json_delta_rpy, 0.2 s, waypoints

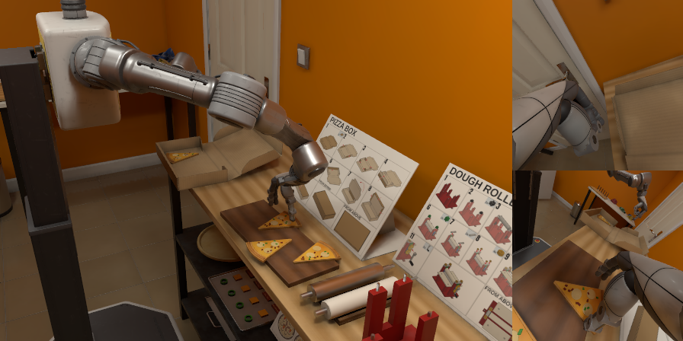R 513 -364 63, 0 2 -100, -2 100 2, 85, tips 10 1 134, 26 101 136, 7 102 136, -11 44 71. L 580 327 147, 8 -16 -98, -96 -26 -4, 0, tips 22 -47 87, 18 -52 135, 7 -48 81, -11 -43 71. Base. Camera -98 -1467 810, 39 81 -44, 90 -43 0

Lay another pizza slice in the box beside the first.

{"right": {"position": {"x": -3.0, "y": -4.0, "z": -14.9}, "rotation": {"roll": 0.0, "pitch": 0.1, "yaw": -1.0}, "thumb": {"thumb_x": 0.2, "thumb_y": 0.1, "thumb_z": 0.0}, "index": {"index_x": 0.0, "index_y": 0.2, "index_z": 0.0}, "middle": {"middle_x": 0.0, "middle_y": 0.2, "middle_z": 0.0}, "ring": {"ring_x": 0.0, "ring_y": -0.6, "ring_z": 0.1}}, "left": {"position": {"x": 0.2, "y": -0.1, "z": 0.0}, "thumb": {"thumb_x": 0.2, "thumb_y": -0.4, "thumb_z": -0.3}, "index": {"index_x": -0.5, "index_y": 0.1, "index_z": -0.1}, "middle": {"middle_x": -0.3, "middle_y": 0.7, "middle_z": -0.6}, "ring": {"ring_x": -0.4, "ring_y": 0.0, "ring_z": -0.2}}}
